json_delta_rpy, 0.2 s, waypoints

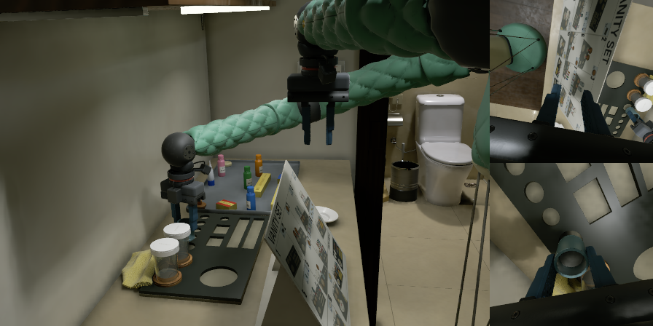R 866 -233 82, 0 0 -100, -84 54 0, 42. L 568 55 382, 0 0 -100, 97 -24 -1, 30. Base. Camera 740 920 620, -3 -95 -31, -100 5 -4

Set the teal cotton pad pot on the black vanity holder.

{"right": {"position": {"x": 0.7, "y": 0.8, "z": -3.8}, "grip": 0.31}}
